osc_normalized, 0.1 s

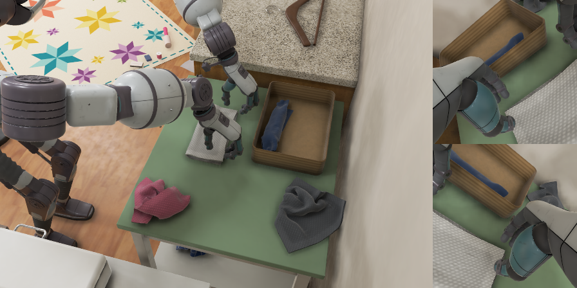R 808 -19 59, -20 -1 -98, 98 1 -20, 39, tips 21 28 153, 30 88 155, 6 88 155. L 818 183 58, -21 3 -98, -97 12 21, 39, tips 21 -28 153, 30 -88 155, 5 -88 155. Camera 1004 -855 1079, -16 63 -76, 97 23 -1

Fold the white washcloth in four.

[0.003, -0.004, 0.005, 0.000, 0.000, 0.000, 0.42, -0.001, 0.020, -0.003, 0.000, -0.016, -0.003, 0.000, -0.010, -0.003, 0.000, -0.003, 0.002, 0.000, 0.000, -0.014, 0.30, 0.003, 0.011, 0.000, 0.000, -0.012, 0.000, 0.000, -0.009, 0.000]
